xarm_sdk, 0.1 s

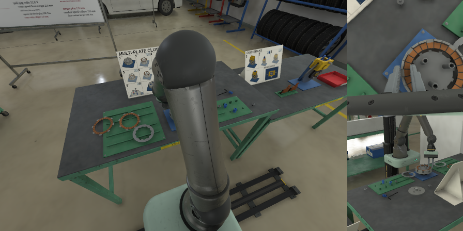R 539 -56 71, 34 -34 -88, -70 -71 0, 18. Base. Camera 6 124 627, 62 -22 -75, -34 -94 0
arm.set_servo_cartesian([539.4, -56.4, 70.6, -180.0, -28.9, -44.8])
arm.set_gripper_position(140)
base.move(0.0, 0.0, 0.0)

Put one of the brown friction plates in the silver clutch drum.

arm.set_gripper_position(256)
